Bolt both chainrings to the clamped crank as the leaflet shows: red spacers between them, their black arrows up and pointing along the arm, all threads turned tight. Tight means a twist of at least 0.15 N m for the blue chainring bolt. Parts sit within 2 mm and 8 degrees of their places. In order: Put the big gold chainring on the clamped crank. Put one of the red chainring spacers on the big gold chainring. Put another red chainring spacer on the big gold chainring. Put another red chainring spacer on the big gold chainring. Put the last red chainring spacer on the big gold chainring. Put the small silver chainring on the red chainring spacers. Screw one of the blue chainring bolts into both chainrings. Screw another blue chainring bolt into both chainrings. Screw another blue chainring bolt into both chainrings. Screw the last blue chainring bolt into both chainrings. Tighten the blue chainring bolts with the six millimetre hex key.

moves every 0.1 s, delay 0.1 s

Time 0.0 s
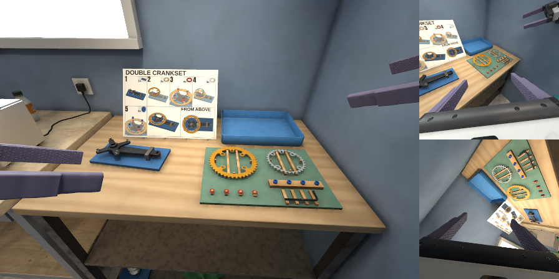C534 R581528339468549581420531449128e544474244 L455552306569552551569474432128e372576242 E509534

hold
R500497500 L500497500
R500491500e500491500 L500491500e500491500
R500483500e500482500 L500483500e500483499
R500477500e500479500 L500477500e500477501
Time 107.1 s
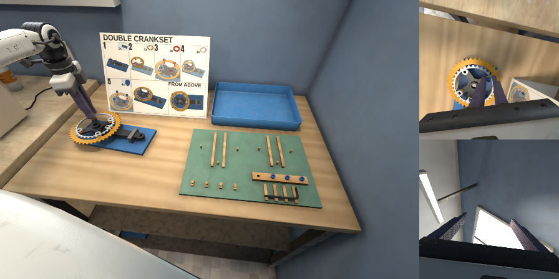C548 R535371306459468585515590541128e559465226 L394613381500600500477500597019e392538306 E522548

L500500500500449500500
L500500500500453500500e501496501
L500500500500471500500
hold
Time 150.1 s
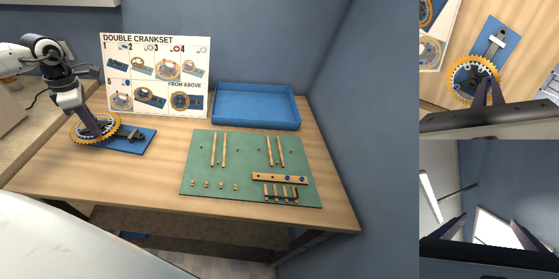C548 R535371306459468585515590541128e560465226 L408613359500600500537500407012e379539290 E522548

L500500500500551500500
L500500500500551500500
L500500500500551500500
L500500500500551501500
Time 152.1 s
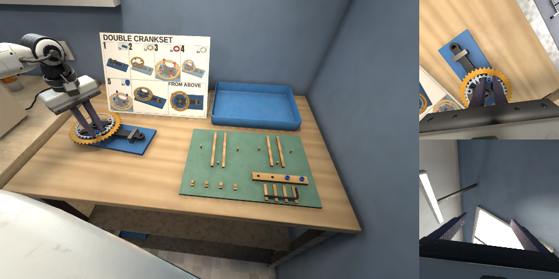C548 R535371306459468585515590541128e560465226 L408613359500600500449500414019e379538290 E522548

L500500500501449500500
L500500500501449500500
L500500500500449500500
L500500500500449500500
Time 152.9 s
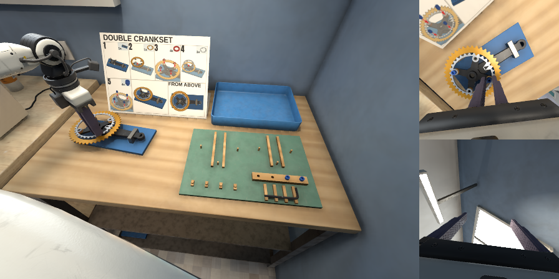C548 R535371306459468585515590541128e560465226 L407613359500600499586500449019e379539290 E522548

L500500500500449500500
L500500500500449500500e500496500
Re501500501 L500500500500449500500
L501499500501449500500
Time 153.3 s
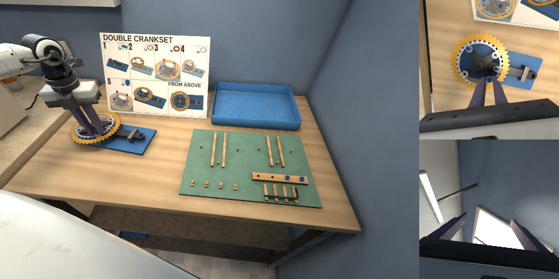C548 R535371306459468585515590541128e559465226 L407613359499600500597501525019e379538290 E522548

L500501499500449500500
L500500500500449500500
L500500500500449500500
L500500500500449500500
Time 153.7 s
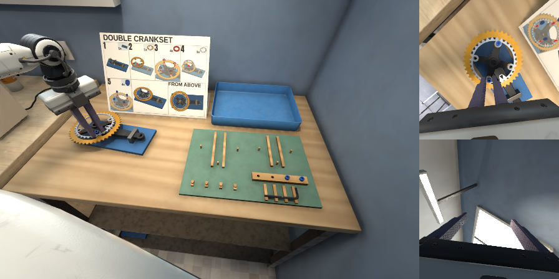C548 R535371306459468585515590541128e560465226 L408613359500600500558500581019e379538290 E522548

L500500500500449500500
L500500500500449500500
L499500500500449500500
L499500500500453500500
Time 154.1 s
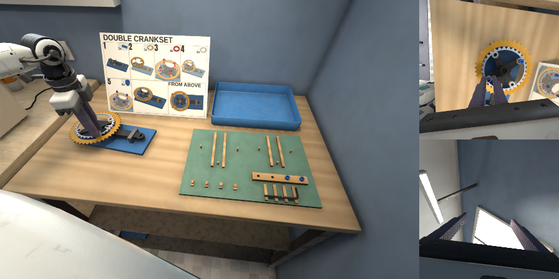C548 R535371306459468585515590541128e560465226 L408613359500600500474500597019e379539290 E522548

L500500500500471500500
L500500500500490500500
hold
L500500500500501500481
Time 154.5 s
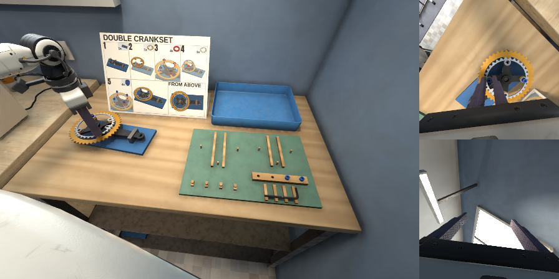C548 R535371306459468585515590541128e560465226 L407613359500600500434500575019e379539290 E522548

hold
L500500500500500500500
hold
hold
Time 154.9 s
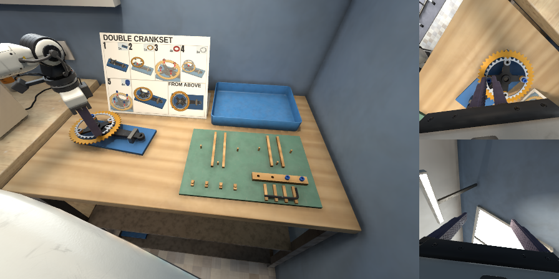C548 R535371306459468585515590541128e560465226 L407613359500600500434500575012e379539290 E522548

hold
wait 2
L500500500500522500500
L500500500500544500500
L500500500500550500500
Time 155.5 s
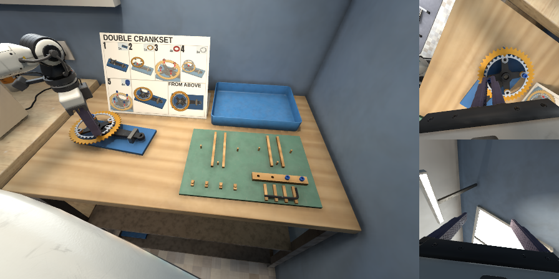C548 R535371306459468585515590541128e560465226 L407613359500600500454500589011e379539290 E522548

L500500500500551500500
L500500500500551500500
L500500500500551500500
L500500500500551500500e500497500
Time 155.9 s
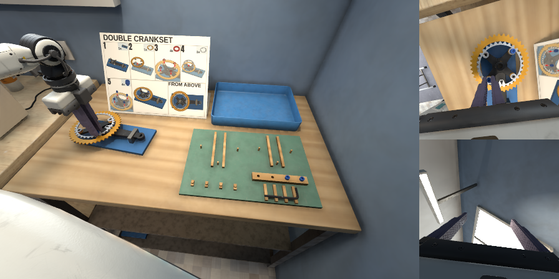C548 R535371306459468585515590541128e560465226 L407613359500600500530500595011e379539290 E522548

L500500500500551500500
L500500500500551500500
L500500500500551500500
L500500500500551500500
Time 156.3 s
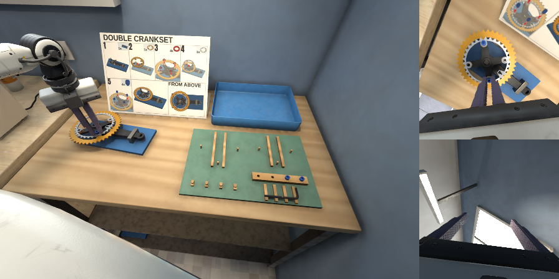C548 R535371306459468585515590541128e560465226 L408613359500600500584500555011e379538290 E522548

L500500500500551500500
L500500500500551500500
L500500500500551500500
L500500500500551500500
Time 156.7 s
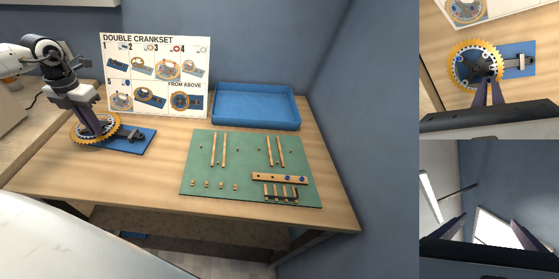C548 R535371306459468585515590541128e560465226 L408613359500600500595500470011e379539290 E522548

L500500500500550500500
L500500500500550501500
L500500500500551501500
L500500500500551500500
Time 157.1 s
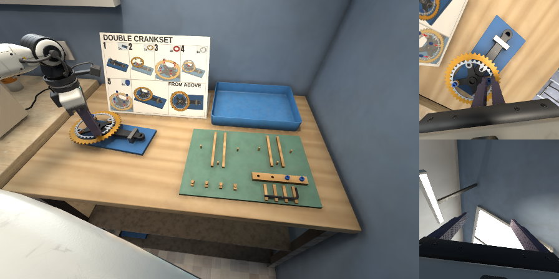C548 R535371306459468585515590541128e560465226 L408613359500600500546500411011e379539290 E522548

L500500500500551500500
L500500500500551500500e500496500
Re501500500 L500500500500551500500
L500500500500551500500
